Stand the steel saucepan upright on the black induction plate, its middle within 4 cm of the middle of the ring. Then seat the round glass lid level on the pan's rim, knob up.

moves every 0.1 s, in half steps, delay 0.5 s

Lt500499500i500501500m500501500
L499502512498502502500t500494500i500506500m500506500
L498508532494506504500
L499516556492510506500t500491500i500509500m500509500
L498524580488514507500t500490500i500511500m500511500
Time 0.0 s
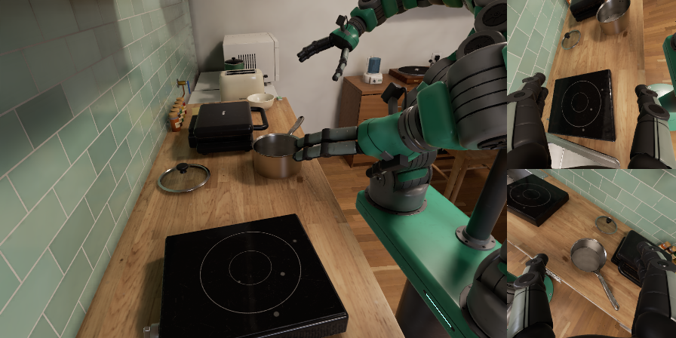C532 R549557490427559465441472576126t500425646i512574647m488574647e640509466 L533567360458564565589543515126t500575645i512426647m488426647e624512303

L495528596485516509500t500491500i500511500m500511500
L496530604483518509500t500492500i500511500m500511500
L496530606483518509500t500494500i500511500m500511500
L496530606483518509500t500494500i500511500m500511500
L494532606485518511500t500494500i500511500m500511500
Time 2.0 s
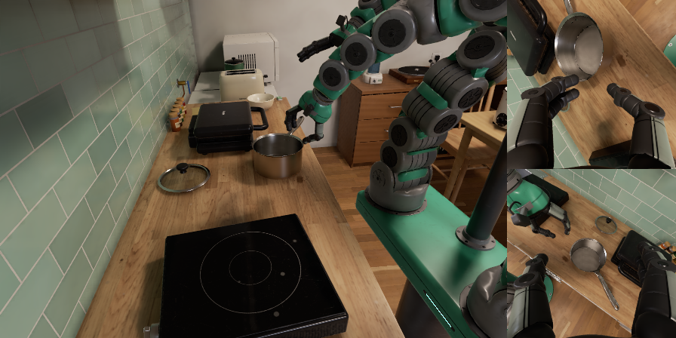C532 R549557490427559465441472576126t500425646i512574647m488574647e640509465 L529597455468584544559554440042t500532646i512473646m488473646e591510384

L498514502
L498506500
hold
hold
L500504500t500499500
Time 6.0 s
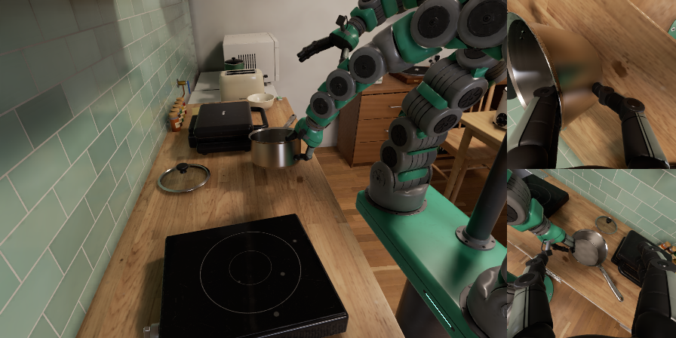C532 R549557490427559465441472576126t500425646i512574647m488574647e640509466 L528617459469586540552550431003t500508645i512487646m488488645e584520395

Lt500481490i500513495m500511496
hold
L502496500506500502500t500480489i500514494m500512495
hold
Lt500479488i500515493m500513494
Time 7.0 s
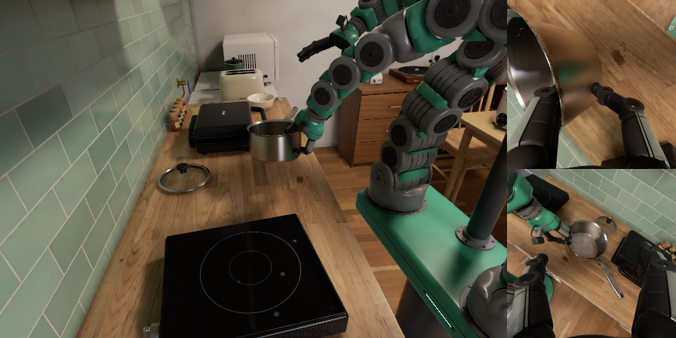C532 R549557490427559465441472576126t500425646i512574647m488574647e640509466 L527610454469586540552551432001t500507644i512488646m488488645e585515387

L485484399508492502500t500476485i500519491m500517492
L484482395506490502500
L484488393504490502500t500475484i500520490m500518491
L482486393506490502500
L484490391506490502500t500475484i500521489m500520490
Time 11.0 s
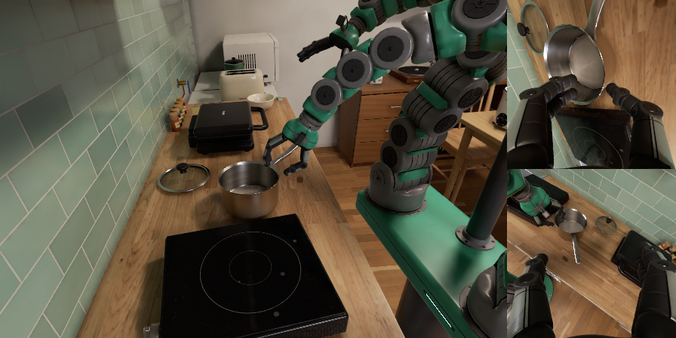C532 R549557490427559465441472576126t500425646i512574647m488574647e640509466 L512608427450586511584552481042t500530646i512471647m488471647e600520397

L502552498t500498500i500502500m500503500
L502566498t500495500i500505500m500505500
L500568500t500496500m500505500
L502562500t500495500i500504500m500505500
L500550500t500495500i500505500m500505500
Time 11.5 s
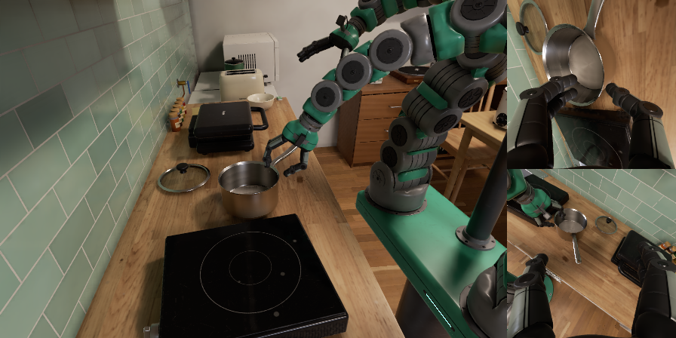C532 R549557490427559465441472576126t500425646i512574647m488574647e640509466 L512611427450586511583552481038t500528645i512473646m488473647e599521398

L500540498t500495500m500505500
L500528500t500495500i500504500m500505500
L500520500t500495500i500505500m500505500
L500512500t500496500m500505500
Lt500495500i500505500m500505500
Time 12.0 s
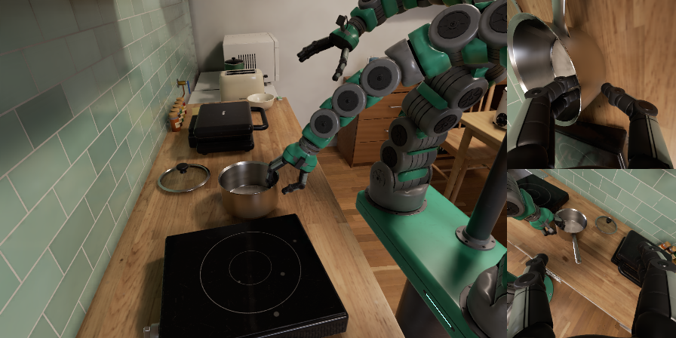C532 R549557490427559465441472576126t500425646i512574647m488574647e640509466 L513628427450586511584551481026t500522645i512478646m488479647e594529402

Lt500495500i500505500m500505500
Lt500495500i500505500m500501500
Lt500495500i500499500m500499500
Lt500495500
Lt500495500
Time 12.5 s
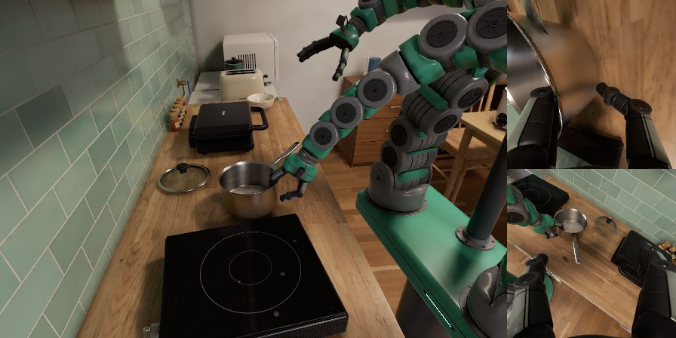C532 R549557490427559465441472576126t500425646i512574647m488574647e640509466 L512633427450586511583552481012t500515645i512485646m488486647e592531403

Lt500492496i500509497m500509497
Lt500482489i500519493m500518492
Lt500473481i500526488m500526487
Lt500475482
Lt500475483i500524488
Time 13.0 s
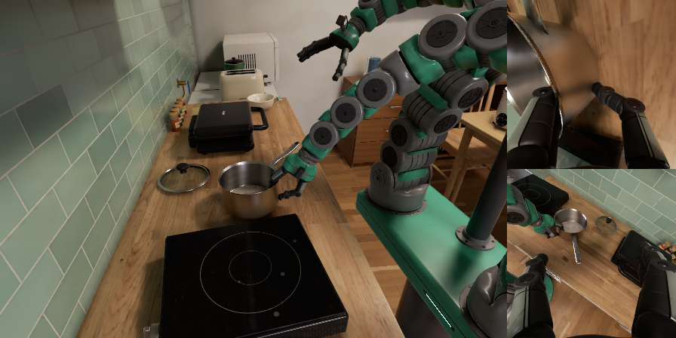C532 R549557490427559465441472576126t500425646i512574647m488574647e640509466 L512633427450586511584552481004t500507646i512485647m488486647e592531403

Lt500476484
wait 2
L502494500
L502482500
L500468500
L498458500
L500454500
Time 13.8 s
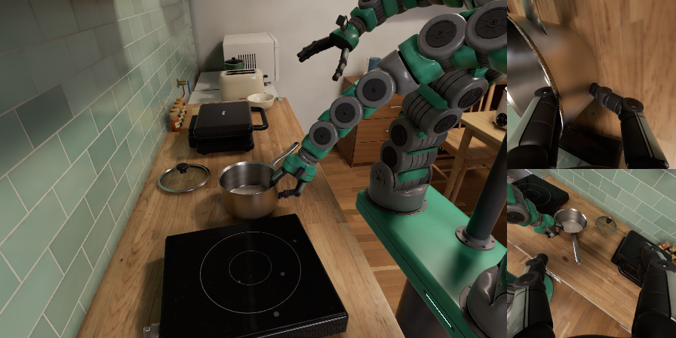C532 R549557490427559465441472576126t500425646i512574647m488574647e640509466 L512633427450586511584551481000t500504643i512488646m488490646e592531403

L502462500
L500474500
hold
hold
hold
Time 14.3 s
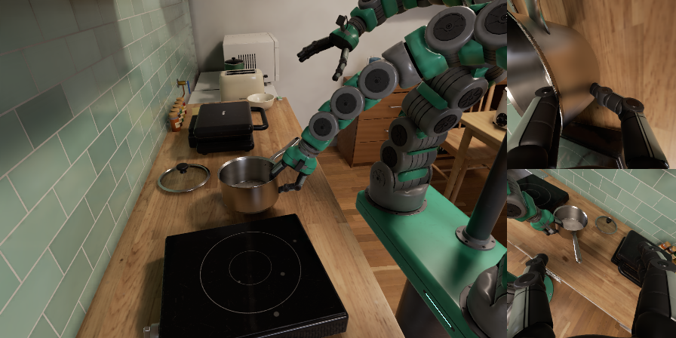C532 R549557490427559465441472576126t500425646i512574647m488574647e640509466 L513625427451586511584551481000t500504643i512489646m488490646e594527401

hold
hold
L500478494504500504500
L501458486
L502442472502502504500
L500436458
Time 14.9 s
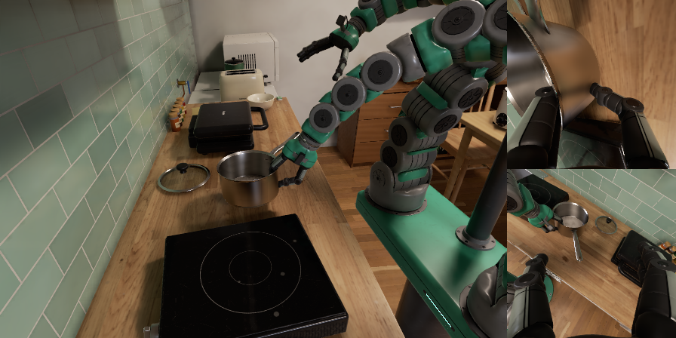C532 R549557490427559465441472576126t500425646i512574647m488574647e640509466 L513622427451586511584550481000t500504643i512489646m488490646e595526400

L498444434502506502500
L497462412502512502500
L496482396502514502500t500476485i500524487m500523488
L498496388502514502500
L496498388500514504500
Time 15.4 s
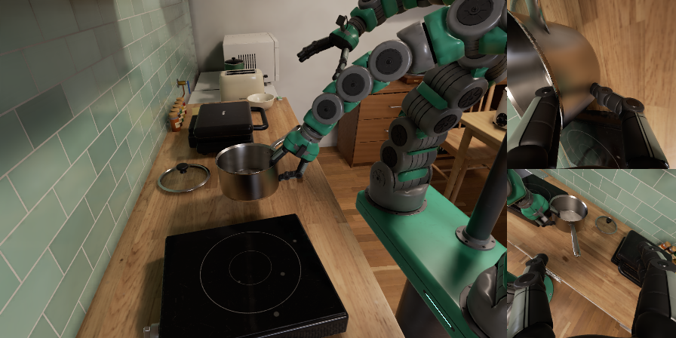C532 R549557490427559465441472576126t500425646i512574647m488574647e640509466 L513611421450586512584551480000t500505643i512489646m488490646e598519393

L496500390500514504500
L498500390500516502500
L498498390502516502500
L496498388502514502500
L496500388500514502500
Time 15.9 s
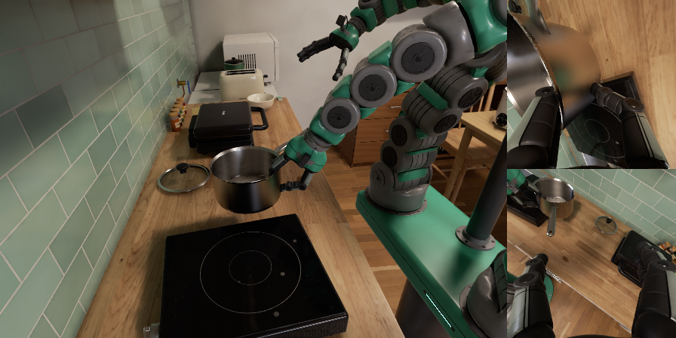C532 R549557490427559465441472576126t500425646i512574647m488574647e640509466 L512607397452586519581552472000t500505643i512489646m488490646e595511369

L496500390500514502500
L496502398502514502500
L497514414502512502500
L500528434500508502500
L500534462500504502500
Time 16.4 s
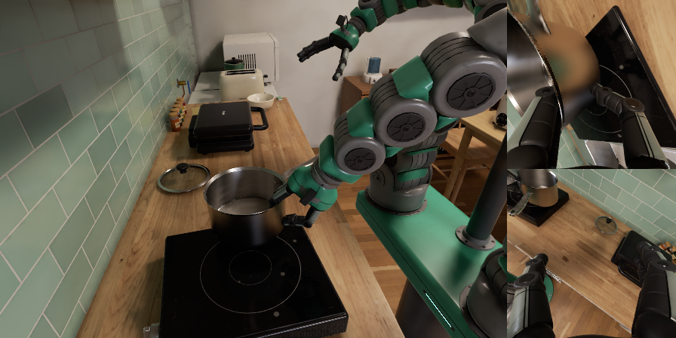C532 R549557490427559465441472576126t500425646i512574647m488574647e640509466 L511607367454585526575553460000t500505643i512489646m488490646e592510335

L501534484
L502528496
L502518500t500477486
L500508500
L500504500500500500500t500482490i500519490m500518491
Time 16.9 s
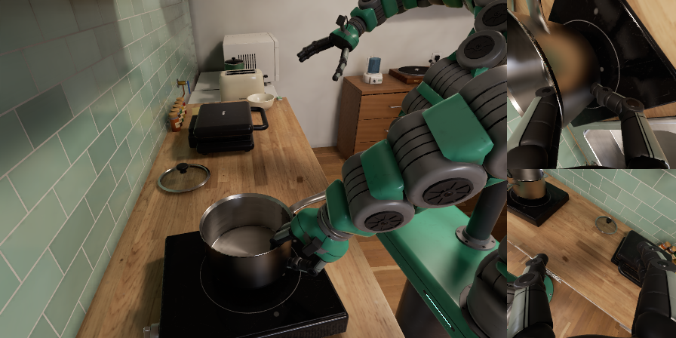C532 R549557490427559465441472576126t500425646i512574647m488574647e640509466 L510612344457585531570553452000t500505643i512489646m488490646e591517308

Lt500494497i500507497m500506497
L500502500502500500500t500501500i500499500m500499500
Lt500502500
Lt500502500i500499500m500499500
Lt500503500i500499499m500499499
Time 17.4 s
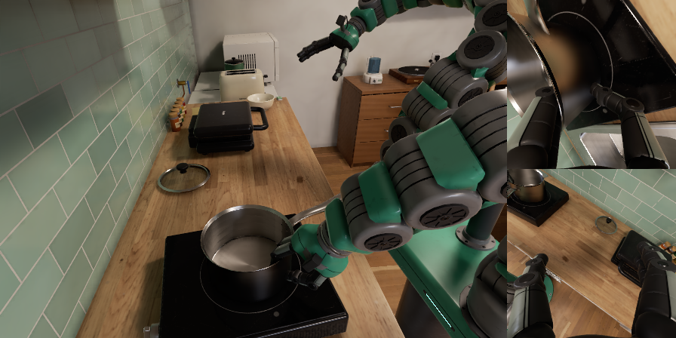C532 R549557490427559465441472576126t500425646i512574647m488574647e640509466 L510617343457585531570553452000t500505643i512489646m488490646e589519307

Lt500508501i500496500m500495500
Lt500516502i500489500m500488500
Li500487500m500487500
Li500491500m500493500
Li500499500m500499500
Lt500502500i500503500
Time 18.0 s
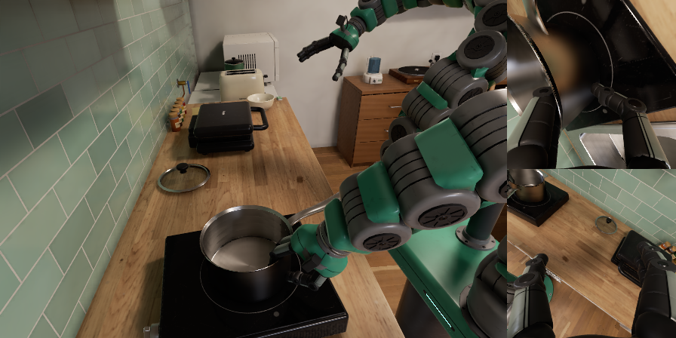C532 R549557490427559465441472576126t500425646i512574647m488574647e640509466 L510617343457585531570553452004t500507643i512485647m488487646e588519307

hold
hold
R482508497500504498500t500505500i500495500m500495500 L500480500
R460520492498508494500t500511500i500489500m500489500 L500456500
R439530487496514492500t500511500i500489500m500489500 L500430500
R421536484497518490500t500510499i500489499m500489499 L500410500
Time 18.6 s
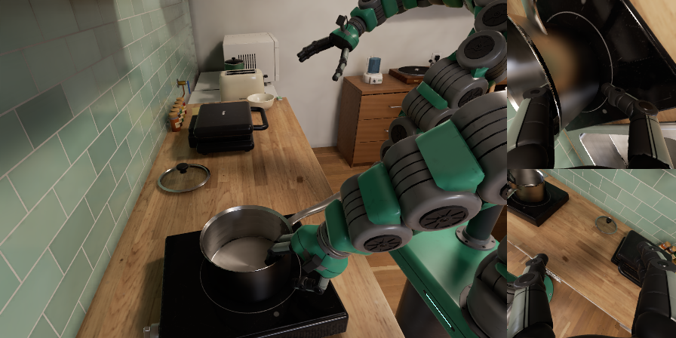C532 R549557490427559465441472576126t500425646i512574647m488574647e640509466 L510617343457585532570553452030t500524645i512476646m488476646e589520307

R411544483497520488500t500507500i500489500m500489500 L500398492502498500500e537458514
R405546481497522488500t500506500i500489500m500489500 L509404482502494498500e542462508
R405546479497522488500t500506500i500488500m500488500 L523428451506484496500e553476491
R405546479499522488500t500506500i500489500m500489500 L536458422510474497500
R403546479499522488500t500507500i500489500m500489500 L541476408512468497500
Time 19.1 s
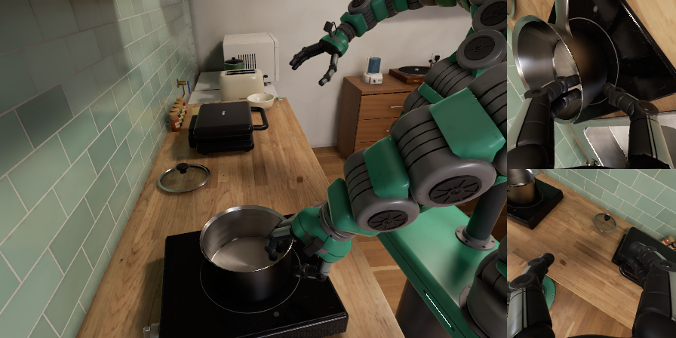C532 R538562488428562470446476581109t500436646i512562647m488562647e634508465 L510605343457585531570553452030t500524645i512477646m488477646e593516308

R403546479497522488500t500508500i500495500m500495500 L543484406512468495500
R403546479497522488500t500509500i500495500m500495500 L541490414510472495500
R403546479497522488500t500509500i500496500m500496500 L534492426508474496500
R403546481497522490500t500509500 L525494441506480496500
R403546481497522490500t500505499i500493499m500493499 L518496455506484496500
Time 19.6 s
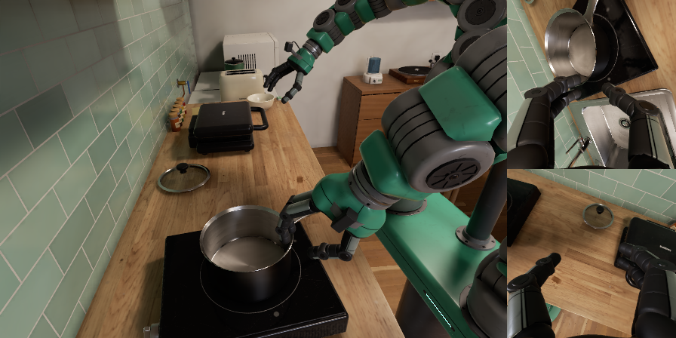C532 R513575483432571481460485590083t500446646i512546647m488546647e611504461 L516586331454584529577554466030t500524645i512477646m488477646e607508308

R403544481499522488500t500501500i500499500m500499500e383526450 L514496471504490498500
R401546481499522488500t500504500i500497500m500497500e381534446 L509498482502494498500
R401546479497522490500t500501500i500502500m500502500e386542452
R401544479497522490500 L500500498
R403546479497522490500
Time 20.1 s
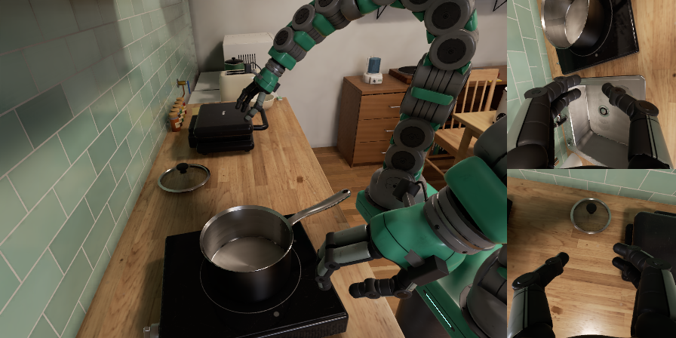C532 R484589477439579491478494597061t500459646i512538647m488538647e575506454 L525583310449583525584554492030t500524645i512477646m488477646e621509302

R403544479495520490500
R413542483495518490500
R425536486496516492500
R439530487498512494500
R453520489498508498500
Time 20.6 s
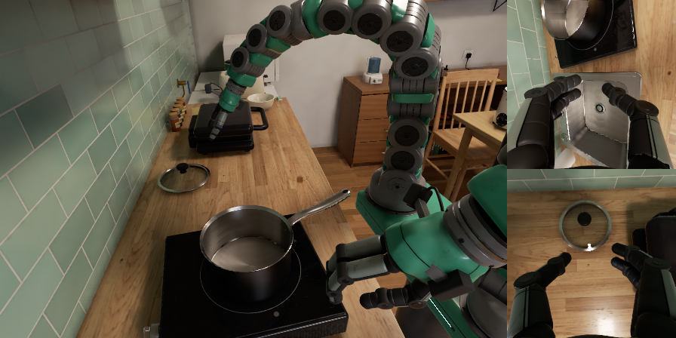C532 R458602472449586501498497600060t500461645i512538646m488538646e543518440 L527582307449583524584553495030t500524645i512477646m488477646e623509301

R468514494496506498500
R480510495498504498500
R492506498
hold
hold
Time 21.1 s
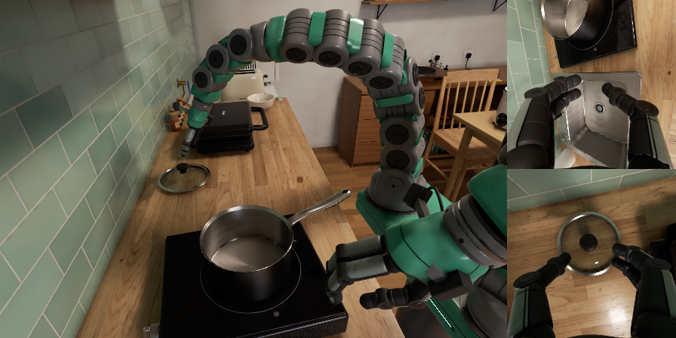C532 R440611468457590505511499599060t500461645i512538646m488538646e526529439 L527582307449583525584553495030t500524645i512477646m488477646e622509301

hold
R496514500t500502500i500498500m500498500
R492532502t500504500i500497500m500497500
R492544502t500502500i500498500m500498500
R490548501500502502500t500502500
R490546501t500505500i500496500m500496500
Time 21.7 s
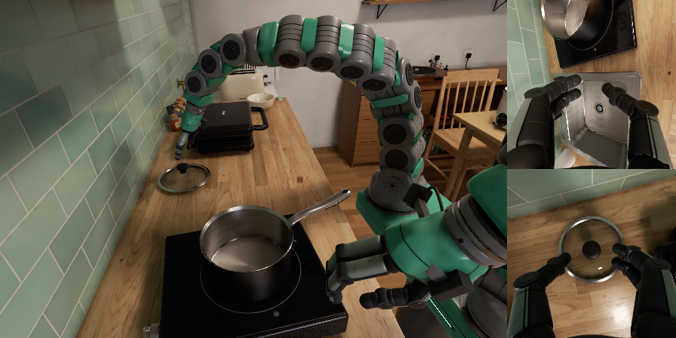C532 R437613468458591505513500599060t500461645i512538646m488538646e522532441 L527582307450583525584553494030t500524645i512477646m488477646e622509301

R494540502i500495500m500495500
R496530500t500505500i500495500m500495500
R496518500t500502500i500498500m500498500
R496506500t500506499i500496500m500496500
R498500500t500502500i500499500m500499500
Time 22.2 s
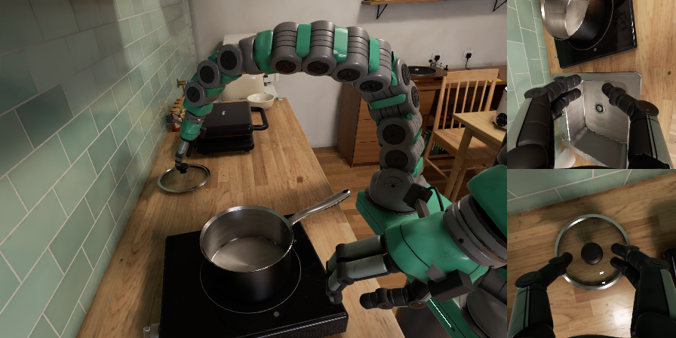C532 R435621468458590505513500599056t500463645i512536646m488536646e519536441 L527582307449583525584553494030t500524645i512477646m488477646e622509301

Rt500499500i500499500m500499500
Rt500498500
R500500500t500503500i500497500m500497500
Rt500505500i500495500m500495500
hold
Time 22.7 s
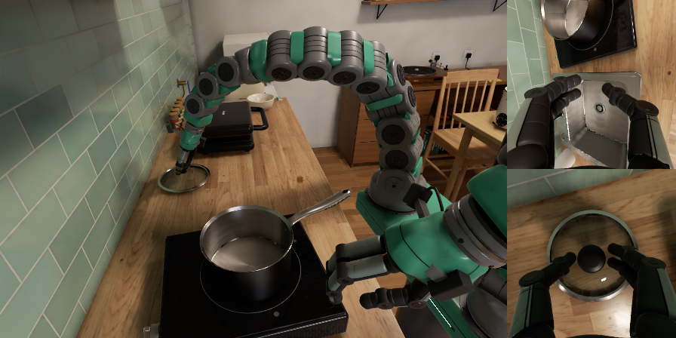C532 R433628468458590505514500599043t500471645i512530647m488530647e516539441 L527582307450583525584553494030t500524645i512477646m488477646e622509301

Rt500499500i500495500m500495500
Ri500495500m500495500
Ri500495500m500499500
Rt500504499i500499499m500499499
Rt500509498i500497499m500496499
Rt500512497i500495498m500494498
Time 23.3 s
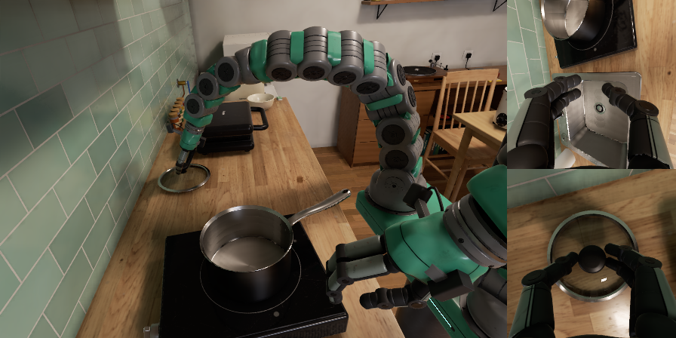C532 R433628468458590506514500599036t500473645i512526646m488526647e517539441 L527582307450583525584553494030t500524645i512477646m488477646e622509301

Rt500510498
Ri500493498m500493498
hold
R500496500
R500484500
R500468498
R504452494t500510497i500492498m500492498
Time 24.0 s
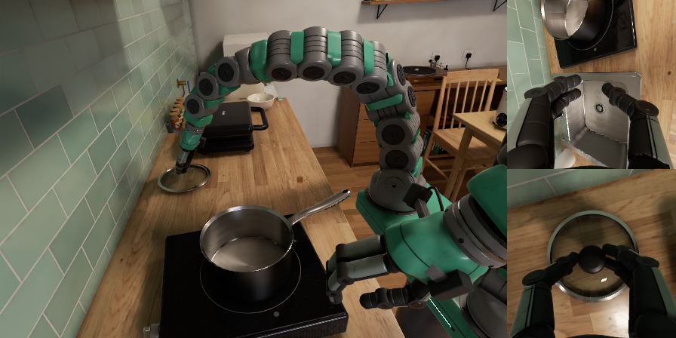C532 R433628468458590506514500599032t500474645i512523646m488524646e516540441 L527582307450583525584553494030t500524645i512477646m488477646e622509301

R509442486e521478487
R513442477
R515448473
R515458473
R513468477
R509478482
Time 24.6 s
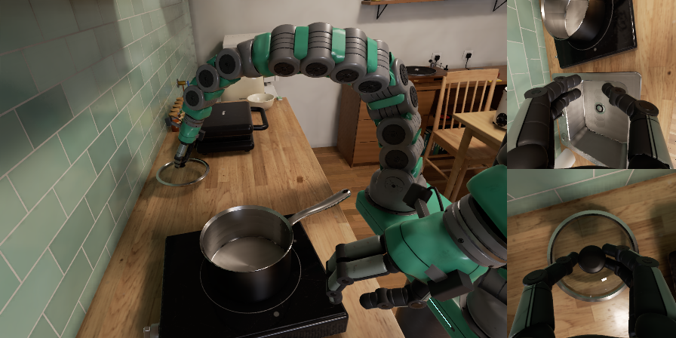C532 R434619466457590506514500599032t500474645i512523646m488524646e520535440 L527582307450583525585553494030t500524645i512477646m488477646e622509301

R505484488
R502490494
hold
hold
R509490482500496500500
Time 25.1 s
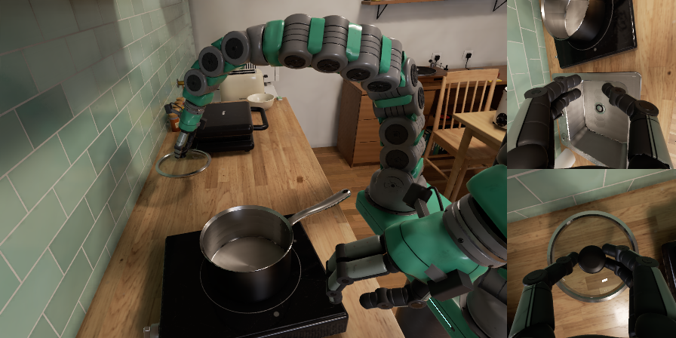C532 R438608460458590506514500599032t500474645i512523646m488524646e525530434 L527582307450583525585553494030t500524645i512477646m488477646e622509301

R520480461500490500500
R531470440500486500500
R540462424500484500500
R545458414500482498500
R547458408500480498500
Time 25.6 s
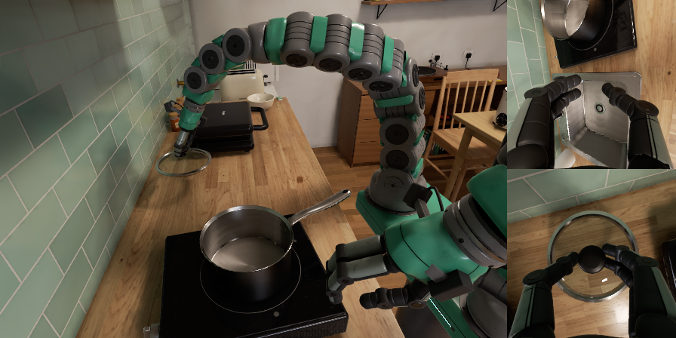C532 R439607458458590505513500599032t500474645i512523646m488524646e526529433 L527582307450583525585553494030t500524645i512477646m488477646e622509301

R547456406498478498500
R547456408498478498500e553482453
R547456410500480498500
R549456409500480498500
R547460406498480498500
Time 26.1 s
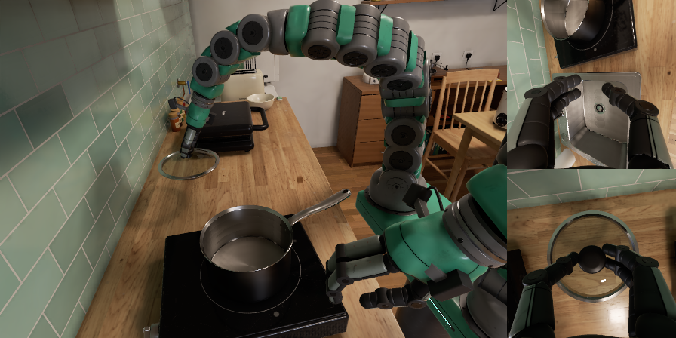C532 R448598440457590500499500600032t500474645i512523646m488524646e536524422 L527582307450583525585553494030t500524645i512477646m488477646e622509301

R547462408498478500500
R549464407498478500500
R549470405498480498500
R549478403500480498500
R549484403500478498500e540504460
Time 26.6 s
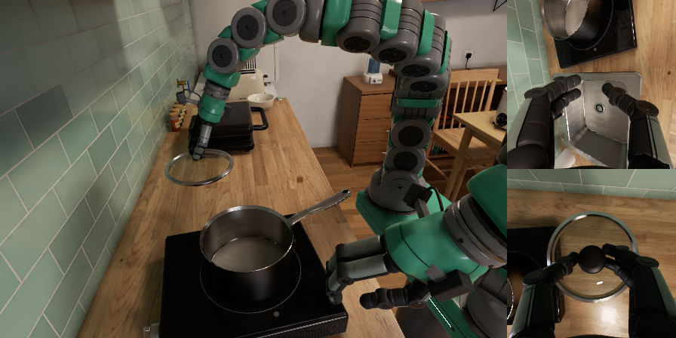C532 R461587414458590491480500598032t500474645i512523646m488524646e551519409 L527582307450583525585553494030t500524645i512477646m488477646e622509301

R549488401498478498500
R549490403498480498500
R549490407498480500500
R545490414498482500500
R536492428500484500500
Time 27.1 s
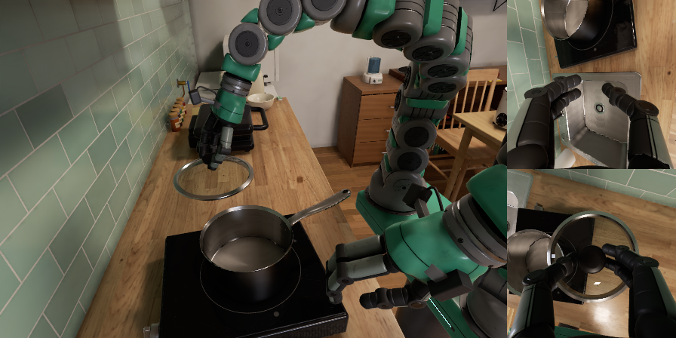C532 R475579388460590483461500592032t500474645i512523646m488524646e565516399 L527582307450583525585553494030t500524645i512477646m488477646e622509301

R529496443500488500500
R520504463498492500500
R511510479
R504512492500498498500
R500508498
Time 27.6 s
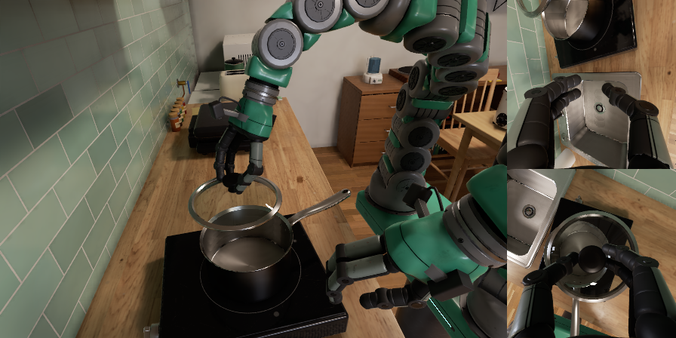C532 R488577363464590476445501584032t500474645i512523646m488524646e575517390 L527582307450583525585553494030t500524645i512477646m488477646e622509301

R500504500
hold
hold
hold
R500512500500500502500
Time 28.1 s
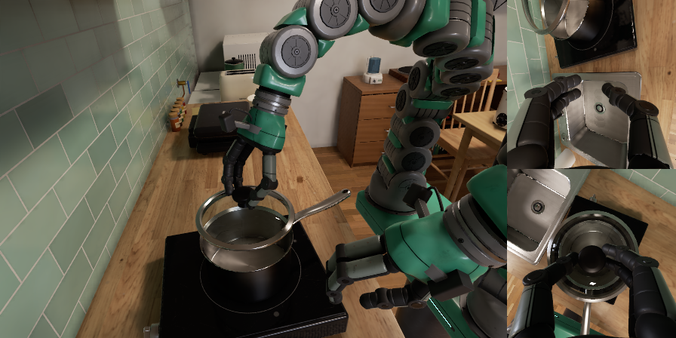C532 R492579356466590474441501580032t500474645i512523646m488524646e578518387 L527582307450583525585553494030t500524645i512477646m488477646e622509301

R500526500
R500534500e505524488
R500536500
R500528500
R502520500
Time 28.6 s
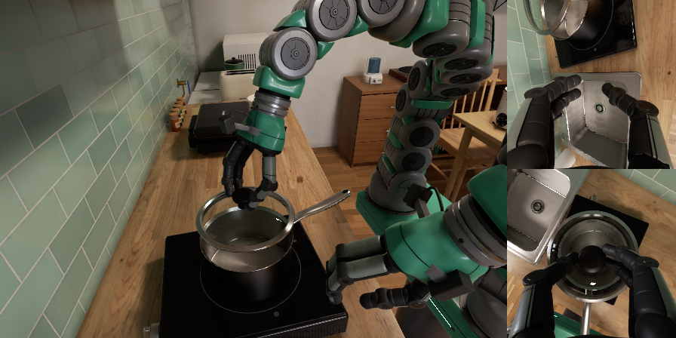C532 R492579355466590474441501580032t500474645i512523646m488524646e577518387 L527582307450583525584553494030t500524645i512477646m488477646e622509301

R502514500
R500510500
hold
hold
hold
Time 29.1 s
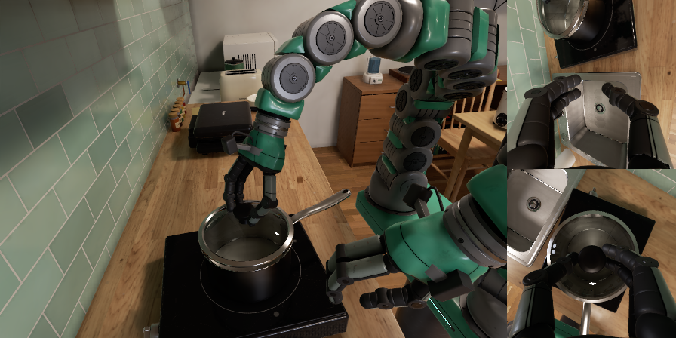C532 R492588355466590474440501580032t500474645i512523646m488524646e578523384 L527582307450583525584553494030t500524645i512477646m488477646e622509301

R500500500t500505499i500496499m500496499
Rt500501500i500499500m500499500
Rt500499500i500501500m500501500
Rt500498500i500502500m500502500
Rt500498500i500502500m500502500
Rt500497500i500503500m500503500
Rt500493500i500508500m500508500
Rt500494500i500508500
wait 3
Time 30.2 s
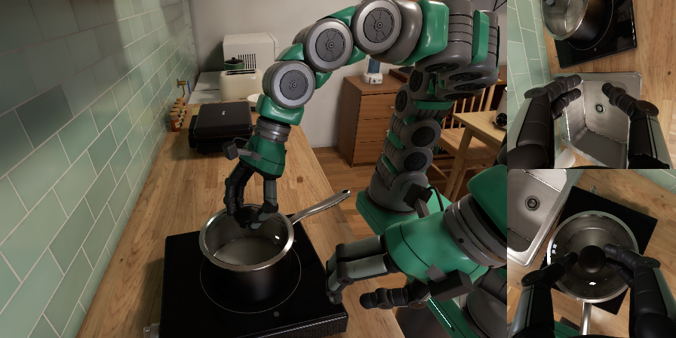C532 R492590355466590474440501580038t500471646i512526646m488526646e578525384 L527582307450583525584553494030t500524645i512477646m488477646e622509301

hold
R502492502t500496500i500505500m500505500
R506476504
R517460513t500495500i500505500m500505500
R533450526500500502500t500495500i500505500m500505500
R550454539t500495500i500504500m500504500
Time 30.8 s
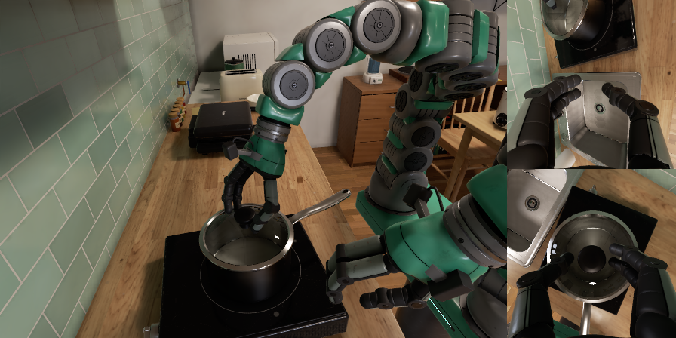C532 R492590355466590474441501580051t500465646i512533646m488533646e578525384 L527582307450583525584553494030t500524645i512477646m488477646e622509301

R564470547500498500500t500495500i500505500m500505500
R556482539t500497500
R527494519500500500500e527490513
Ri500501500e505486514
Re497482516
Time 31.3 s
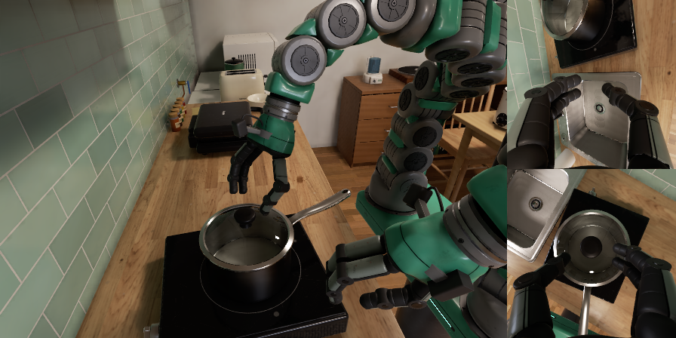C532 R497581360464590473441500580063t500459646i512540647m488540647e583521386 L527582307450583525585553494030t500524645i512477646m488477646e622509301

R512498509t500498500i500501500m500501500
R535494526500498500500e535488520
R537492528t500499500m500501500e539482528
R519496513500500500500i500501500e519480527
Re503484520
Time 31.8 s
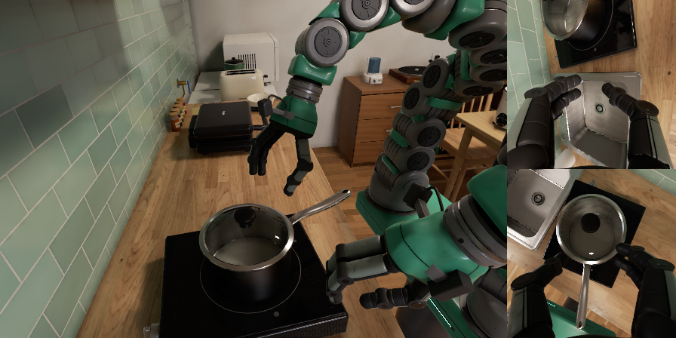C532 R506578366464589472440500580070t500456646i512543646m488543646e594516390 L527582307450583525584553494030t500524645i512477646m488477646e622509301

Re497484518
R508498506t500499500i500501500m500501500
R519498515
R521496515500500502500
R517496511
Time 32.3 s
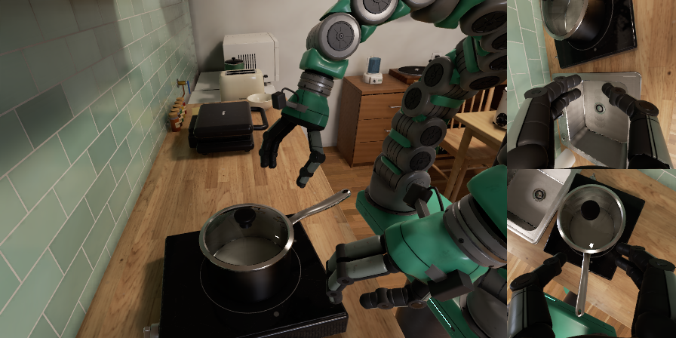C532 R511577371464589472439501579072t500454646i512544646m488544646e599512397 L527582307450583525584553494030t500524645i512477646m488477646e622509301

R510498507
hold
hold
hold
hold
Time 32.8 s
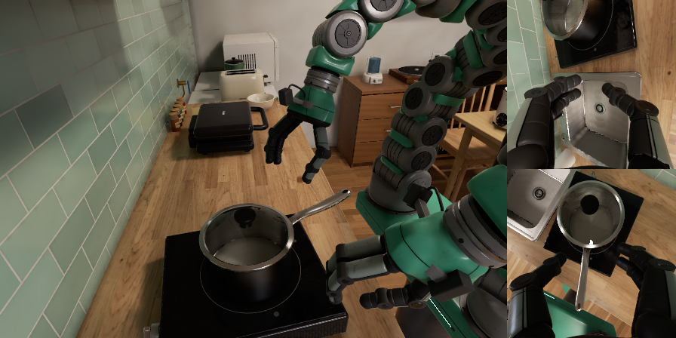C532 R515576373463589472439500579074t500454646i512545646m488545646e604509401 L527582307450583525584553494030t500524645i512477646m488477646e622509301

hold
hold
hold
hold
hold
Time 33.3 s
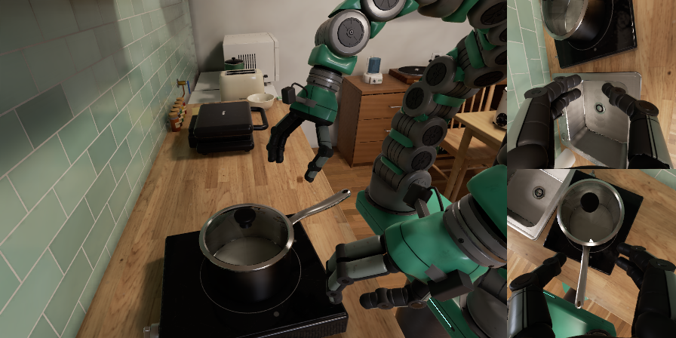C532 R515576374463589472439500579074t500454646i512545646m488545646e604509401 L527582307450583525584553494030t500524645i512477646m488477646e622509301

hold
hold
hold
hold
hold
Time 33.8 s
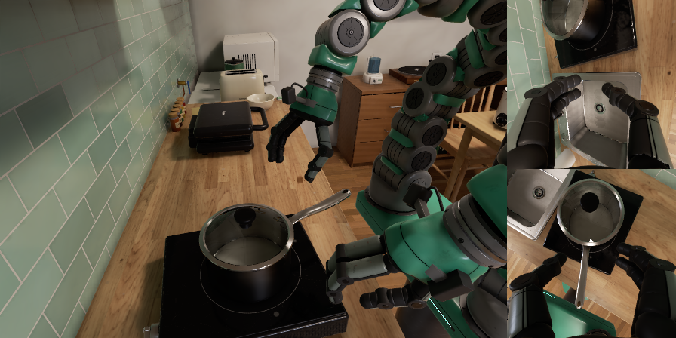C532 R515576374463589472439500579074t500454646i512545646m488545646e604509401 L527582307450583525584553494030t500524645i512477646m488477646e622509301

done
